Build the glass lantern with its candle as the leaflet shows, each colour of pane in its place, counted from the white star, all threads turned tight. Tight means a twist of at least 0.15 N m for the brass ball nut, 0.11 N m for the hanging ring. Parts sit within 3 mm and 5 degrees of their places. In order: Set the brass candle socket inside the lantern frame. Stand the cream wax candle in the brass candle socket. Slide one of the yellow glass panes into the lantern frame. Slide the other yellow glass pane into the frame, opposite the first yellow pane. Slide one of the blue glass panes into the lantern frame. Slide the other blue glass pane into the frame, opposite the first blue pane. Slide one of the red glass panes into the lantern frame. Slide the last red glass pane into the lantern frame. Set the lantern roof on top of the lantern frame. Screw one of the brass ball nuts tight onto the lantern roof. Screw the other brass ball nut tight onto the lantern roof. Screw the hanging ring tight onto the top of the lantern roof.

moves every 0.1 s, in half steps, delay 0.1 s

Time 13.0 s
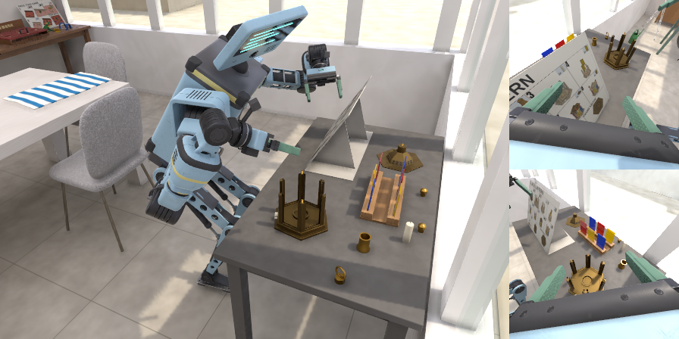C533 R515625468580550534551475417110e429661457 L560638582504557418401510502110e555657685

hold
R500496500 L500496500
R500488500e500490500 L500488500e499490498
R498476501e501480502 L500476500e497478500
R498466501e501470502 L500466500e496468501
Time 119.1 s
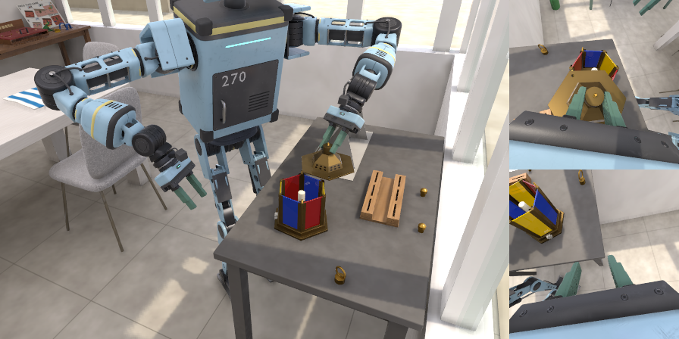C533 R453659456554581478462500408050e357585496 L546645498448574458437500578031e611581586

L473498506
L491498502
hold
hold
L487500480
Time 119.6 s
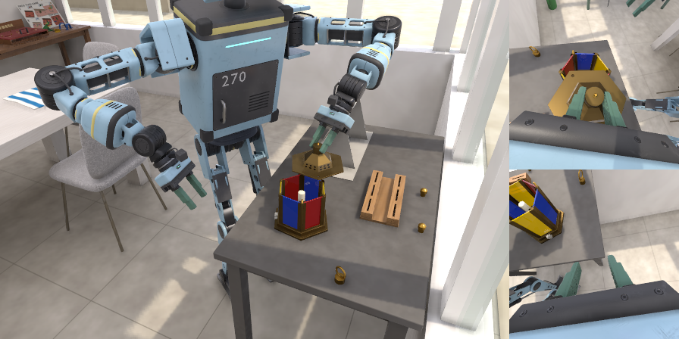C533 R453659456554581478462500408050e357585496 L540645499447574459438499578031e610580583

L472500458
L456502437500502500500
L448502428
L452504433500502500500
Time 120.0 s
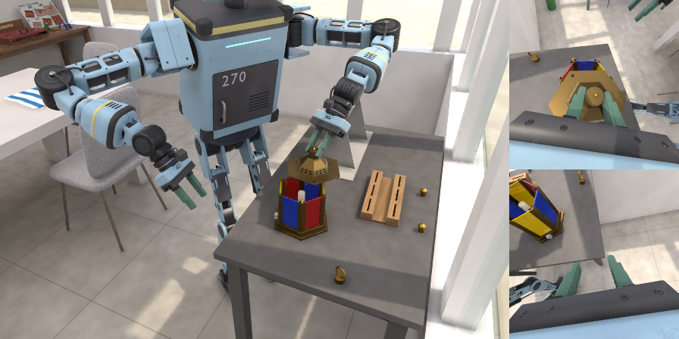C533 R453659456554581478462500408050e357585496 L535646492447575460438499579031e606581574

L463506447
L480516469
L492522488500500500500e487508482
L500520497
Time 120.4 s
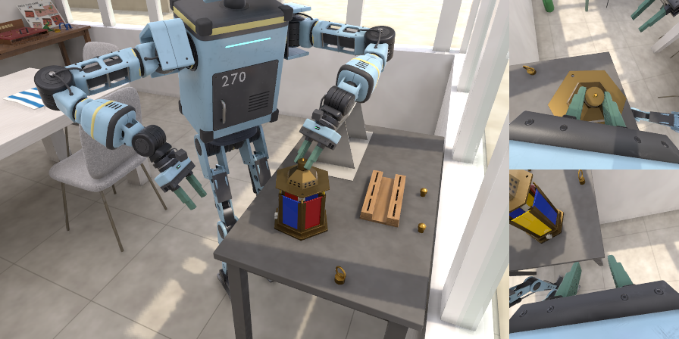C533 R453659456554581478462500408050e357585496 L526649480447575460439499579031e598584561

L500512500
L501508501
hold
hold
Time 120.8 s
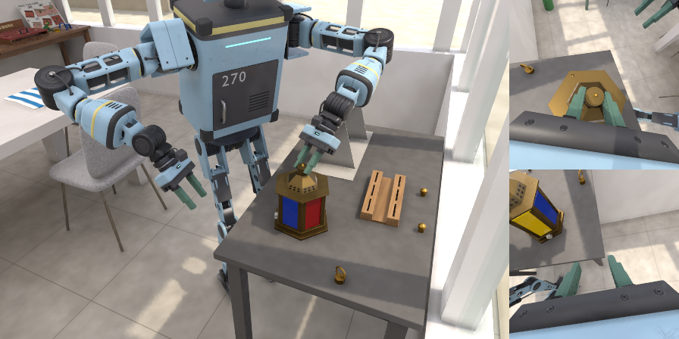C533 R453659456554581478462500408050e357585496 L526652480447575461439498579031e598585561

hold
L500500500
L500504500
L499510501
L499510501
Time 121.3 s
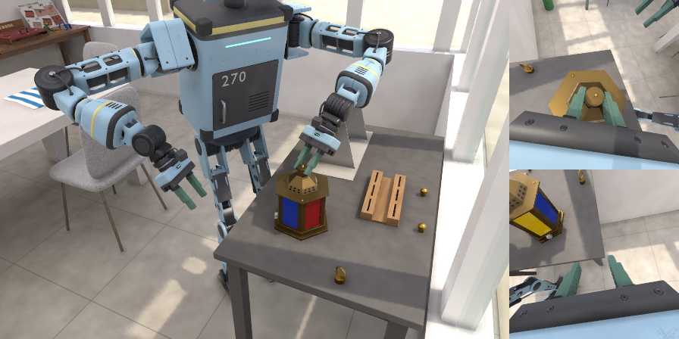C533 R453659456554581478462500408050e357585496 L526653480447575461439498579031e598586561

L500510500
hold
hold
hold
L501502501
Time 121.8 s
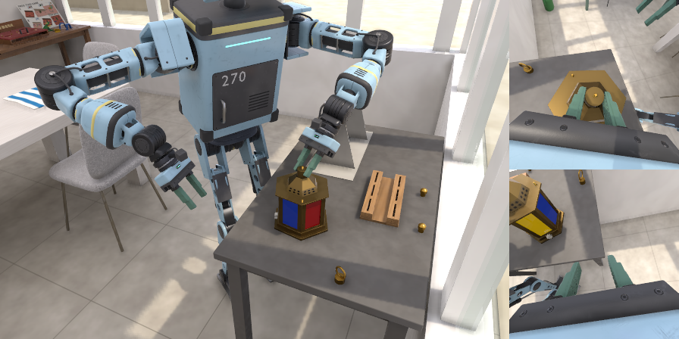C533 R453659456554581478462500408050e357585496 L526654480447575460439499579031e598586561

L500502500500500500516
hold
L500500500
hold
L500494500
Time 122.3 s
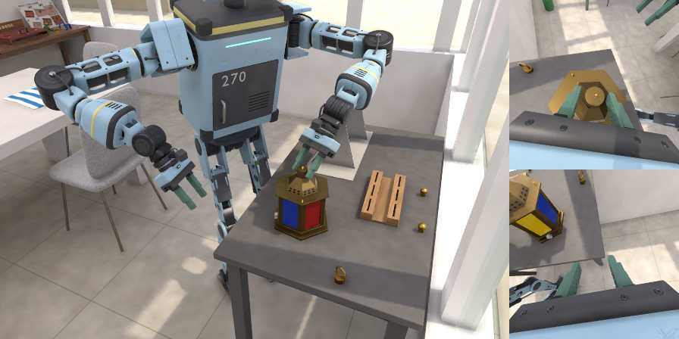C533 R453659456554581478462500408050e357585496 L526654480447575460439499579047e598586561

L500474500
L504452502
L518434511
L536432524
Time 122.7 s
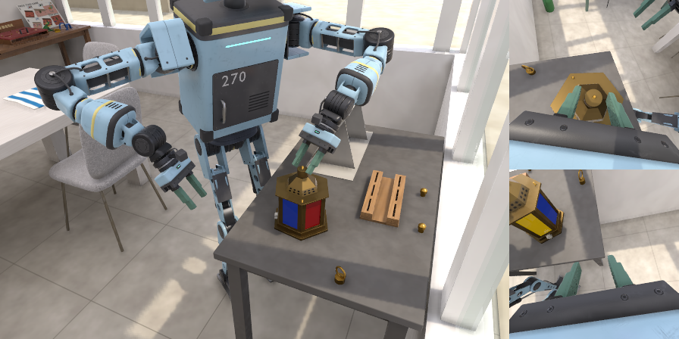C533 R453659456554581478462500408050e357585496 L527647480447575460439499579047e600582563

L557438535
L569454543
L576468547e538488574
L576478547
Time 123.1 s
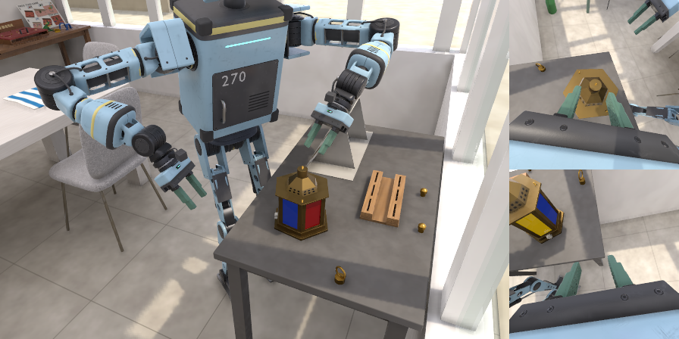C533 R453659456554581478462500408050e357585496 L540635488447575460439499579047e608577577

L562488538
L544494527
L522500515
L507500505
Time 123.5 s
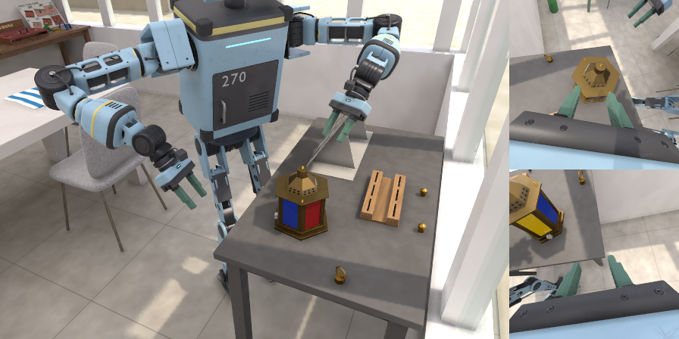C533 R453659456554581478462500408050e357585496 L551633495447575460439499579047e611578586

hold
hold
R500502500 L500502500
R500516503501500501500e502508496 L500518500501500501500e504534499
R498538504e505516490 L499540501504500502500e511578498
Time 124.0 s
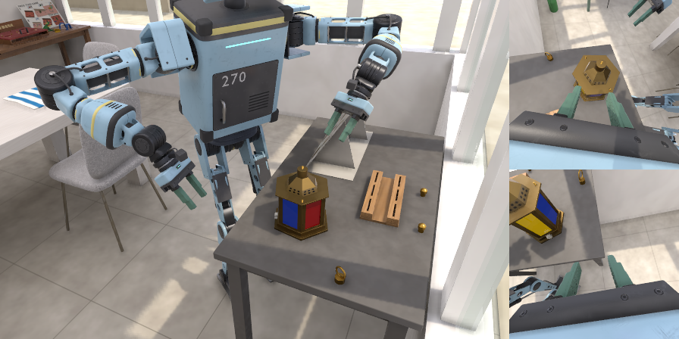C533 R453659456554581478462500408050e357585496 L552633495447575460439499579047e612578587

R498554504504500502500e508522485 L499558501504500502500e516608496
R500552500e508522485 L500556500e514612498
R500546500e508520485 L501546499e510600499
R501536499496500498500e508516488 L500534500e507586499
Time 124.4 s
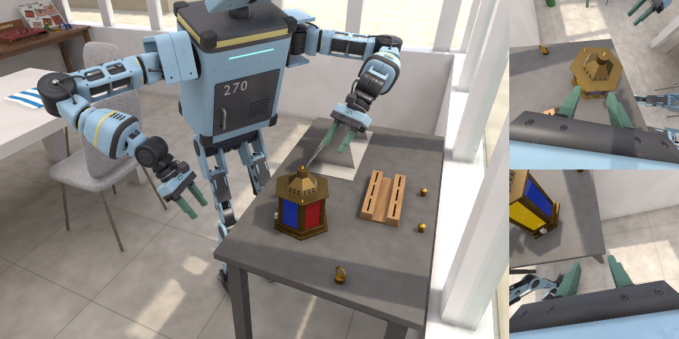C533 R452671456553583480462502408050e359591492 L552646496446575462439496579047e615603586

R501530499e506514489 L499528499e506578497
R501528499e506512492 L499528499497500500500e503580497
R502518496499500499500e507506493 L500518497e500578494
R503504497497500497500 L500502500499500499500e497556494
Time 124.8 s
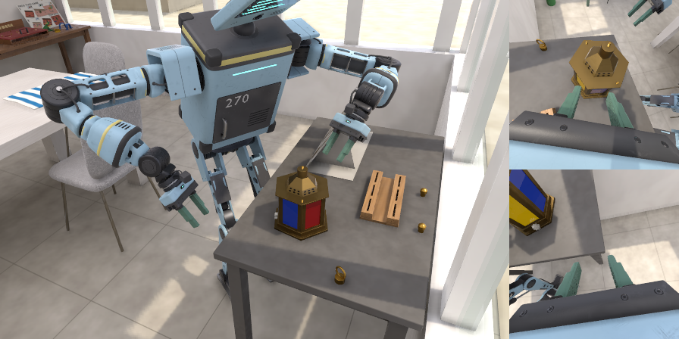C533 R453678456553582479462501408050e361594490 L552652495446575461439498579047e615621585

Le497524497
R500498500
L500504500500500500500
hold
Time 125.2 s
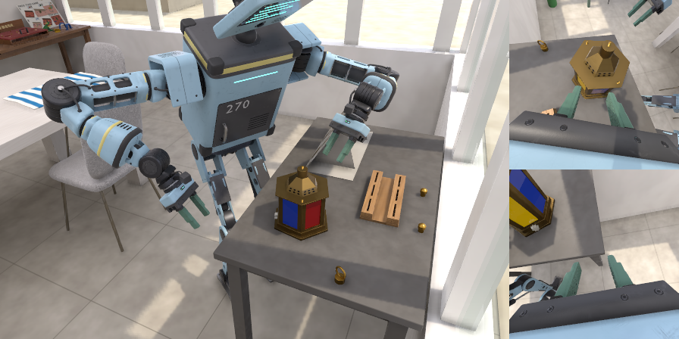C533 R453678456554581478462500408050e361593490 L552651495447575460439499579047e615623585

R500502500 L507500499501498499503
L533492492504492496500
L564484484509484492500
L592476478513476488500
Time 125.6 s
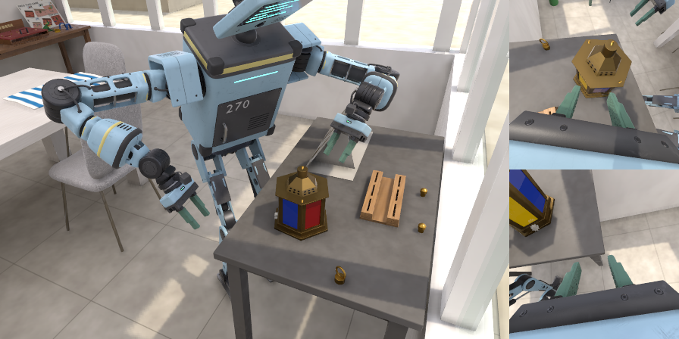C533 R453678456554581478462500408050e361593490 L555651495449576460437499578050e615622585

L604476478515472486500
L611480479515472486500
L614488482516472485500
L615496489518472487500
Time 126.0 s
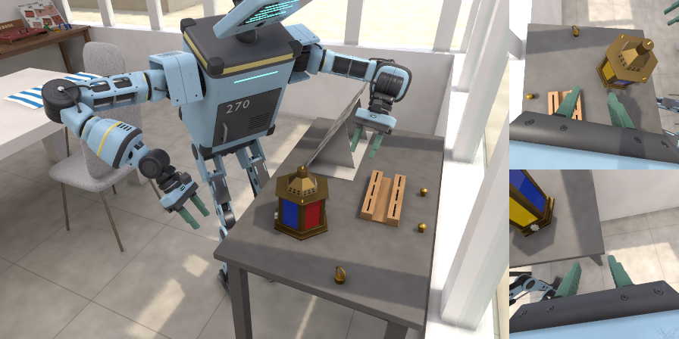C533 R453678456554581478462500408050e361593490 L579645489466585460422498563050e617615584

L615502501518472487500
L615504516519470488500
L612508527520470490500
L603526533522470491500
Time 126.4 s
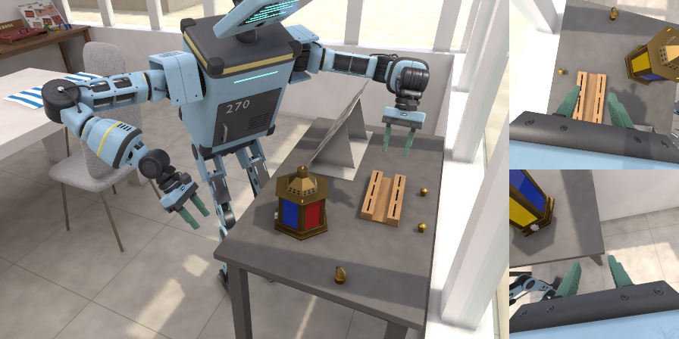C533 R453678456554581478462500408050e361593490 L601646490480592466412498547050e617611584

L590548536520470492500
L576572536521470494500e501506507
L564588534523470495500
L554594529523470495500
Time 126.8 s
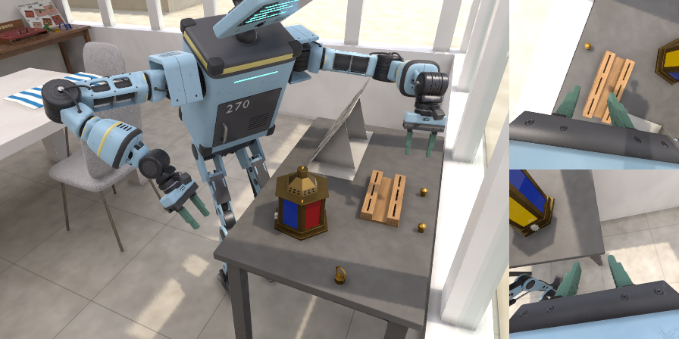C533 R453678456554581478462500408050e361593490 L622658498492598479403497523050e617612585

L548598529521472497500
L548598529520474495500
L544592527519474497500
L536572521514478498500
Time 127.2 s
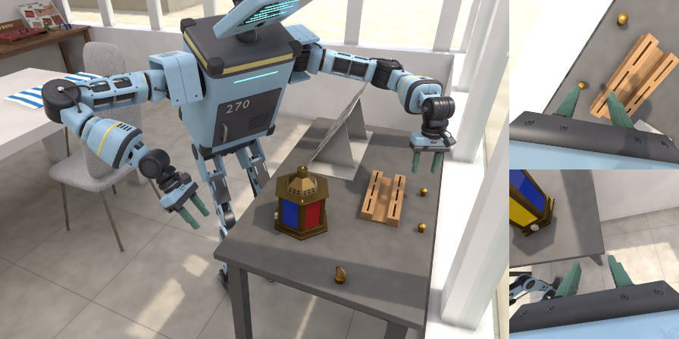C533 R453678456554581478462500408050e361593490 L632676503497600492400498505050e616617582

L523548514511486498500
L512524508506494497500
hold
hold
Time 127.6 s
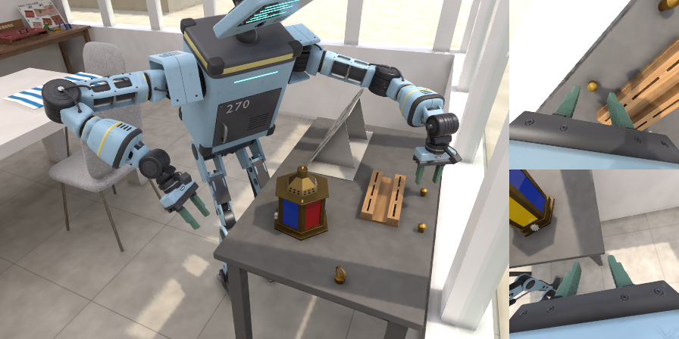C533 R453678456554581478462500408050e361593490 L637687507499600501400499493050e614620579

hold
hold
Le504484499
Le506472497
